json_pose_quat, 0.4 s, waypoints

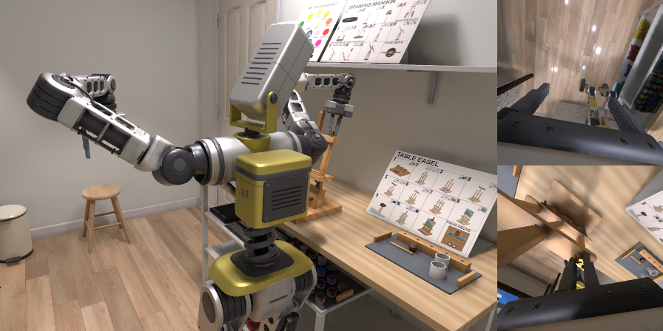R 248 -526 348, -1 21 -98, -65 -75 -16, 13. L 382 315 329, 0 0 -100, 0 -100 0, 110. Base. Camera -727 494 612, 81 -51 -29, -53 -85 3
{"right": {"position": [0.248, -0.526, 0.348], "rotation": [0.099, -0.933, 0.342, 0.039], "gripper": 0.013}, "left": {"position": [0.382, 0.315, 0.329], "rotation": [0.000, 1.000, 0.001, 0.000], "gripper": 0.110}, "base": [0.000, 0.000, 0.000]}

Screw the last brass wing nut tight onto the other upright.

{"right": {"position": [0.248, -0.527, 0.348], "gripper": 0.049}}
